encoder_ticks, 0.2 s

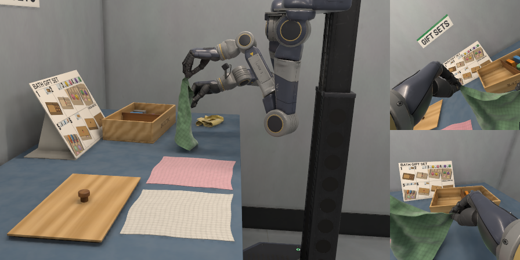R joints -79 -27 36 122 146 53 -79, 433 -79 156, 50 48 -72, 84 -48 26, 0, tips 14 48 123, 22 54 127, 2 50 125, -12 47 122, -28 49 109. L joints -15 6 -20 138 -28 -81 25, 426 78 292, 51 -9 -86, -86 -1 -51, 0, tips 14 -43 124, 22 -48 125, 6 -50 125, -13 -47 122, -28 -49 109. Torso joints 637. Base. Camera 261 1563 475, 9 -96 -26, -100 -10 2
1155,1738,2460,3436,3710,2652,1151,0,14,48,123,22,54,127,2,50,125,-12,47,122,-28,49,109,1875,2119,1820,3613,1730,1128,2332,0,14,-43,124,22,-48,125,6,-50,125,-13,-47,122,-28,-49,109,637,0,0,2048

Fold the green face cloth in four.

1125,1734,2515,3473,3774,2676,1037,0,20,79,105,18,31,116,5,40,120,-12,47,122,-28,49,109,1885,2120,1829,3621,1750,1121,2319,0,20,-77,105,18,-29,115,5,-40,120,-13,-47,122,-28,-49,109,637,0,0,2048
